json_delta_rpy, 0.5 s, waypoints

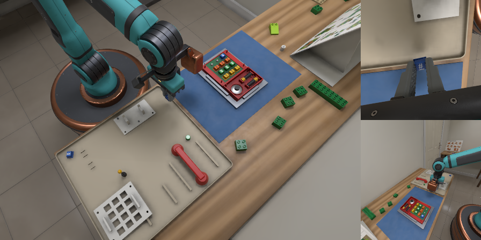R 583 -10 59, 0 0 -100, -99 17 0, 17. Camera 846 -274 646, -27 33 -91, 81 59 -3

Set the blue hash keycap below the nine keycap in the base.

{"arm": {"position": {"x": 22.0, "y": 119.2, "z": 21.0}, "rotation": {"roll": 0.2, "pitch": -0.1, "yaw": 48.7}, "grip": 0.00}}
